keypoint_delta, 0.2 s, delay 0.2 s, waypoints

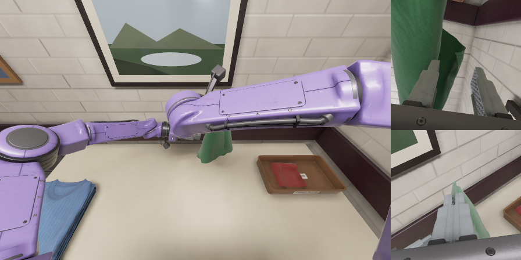R 80 244 389, 45 37 81, 87 0 -49, 2. L 9 436 452, 98 19 6, -7 1 100, 44. Base. Head 0 43. Camera 758, 0 68 73, 100 0 0

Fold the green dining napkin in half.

R499499501497501502505501497 L571480502486535509492536510 B500500500 E496501
